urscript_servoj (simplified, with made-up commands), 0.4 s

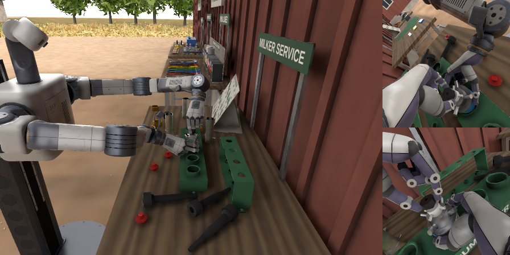R joints 85 -1 -113 87 -164 81 4, 636 126 84, 68 57 -46, 64 -77 0, 65, tips 16 7 124, 24 87 125, 7 88 125, -10 43 56, -22 42 51. L joints 85 24 -71 52 111 -92 -76, 639 128 158, 1 1 -100, 27 96 1, 14, tips 17 -27 124, 15 -67 125, 7 -45 63, -10 -43 56, -22 -42 51. Torso joints 585. Base. Camera 600 -856 641, 3 90 -43, 100 -3 1
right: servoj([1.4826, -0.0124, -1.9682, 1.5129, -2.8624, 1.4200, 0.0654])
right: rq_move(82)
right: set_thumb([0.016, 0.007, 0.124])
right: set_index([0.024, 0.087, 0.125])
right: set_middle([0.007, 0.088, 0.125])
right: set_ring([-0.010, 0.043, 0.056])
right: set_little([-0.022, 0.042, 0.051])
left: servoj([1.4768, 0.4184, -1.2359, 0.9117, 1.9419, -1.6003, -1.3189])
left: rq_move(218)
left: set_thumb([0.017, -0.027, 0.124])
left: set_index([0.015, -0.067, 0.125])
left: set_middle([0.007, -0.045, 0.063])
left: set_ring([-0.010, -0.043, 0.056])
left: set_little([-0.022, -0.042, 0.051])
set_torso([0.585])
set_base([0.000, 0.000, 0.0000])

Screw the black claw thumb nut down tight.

right: servoj([1.4793, -0.0103, -1.9717, 1.5132, -2.8639, 1.4162, 0.0670])
right: rq_move(121)
right: set_thumb([0.014, 0.038, 0.119])
right: set_index([0.023, 0.073, 0.124])
right: set_middle([0.006, 0.072, 0.122])
right: set_ring([-0.011, 0.043, 0.056])
left: servoj([1.4619, 0.5925, -1.2902, 1.2423, 1.8268, -1.2640, -0.7419])
left: rq_move(193)
left: set_thumb([0.016, -0.019, 0.125])
left: set_index([0.015, -0.074, 0.126])
left: set_middle([0.007, -0.044, 0.067])
left: set_ring([-0.010, -0.043, 0.059])
left: set_little([-0.022, -0.041, 0.054])
set_torso([0.586])
set_base([0.000, 0.000, -0.0002])
